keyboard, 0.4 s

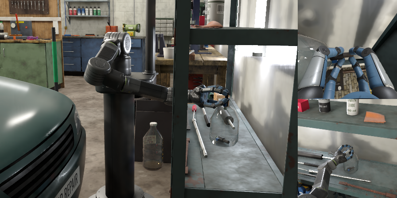R 329 297 1407, 86 -13 -49, -43 -70 -57, 23, tips 0 -23 146, 18 -1 146, 0 16 147, -20 0 146. Camera 1110, 0 22 98, 100 -1 0

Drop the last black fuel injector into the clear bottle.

> f1 z4 thumb 0 -7 2 index 8 -2 2 middle -3 8 2 ring -8 3 2
